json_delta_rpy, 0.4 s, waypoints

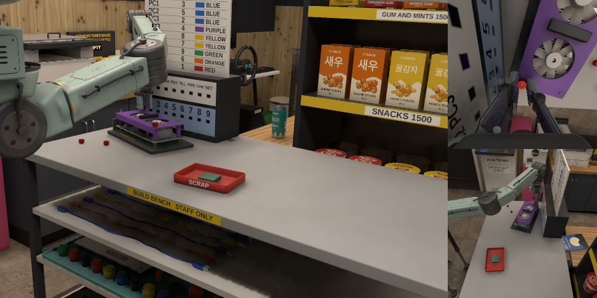R 784 340 93, 4 1 -100, -98 -18 -4, 13. Base. Camera -123 -876 400, 69 66 -29, 70 -72 4

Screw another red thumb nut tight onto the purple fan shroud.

{"arm": {"position": {"x": 0.1, "y": -0.3, "z": 0.1}, "rotation": {"roll": 1.5, "pitch": 0.5, "yaw": -31.4}, "grip": 0.23}, "base": {"forward": -0.5, "left": -0.5, "turn_left": 0.0}}
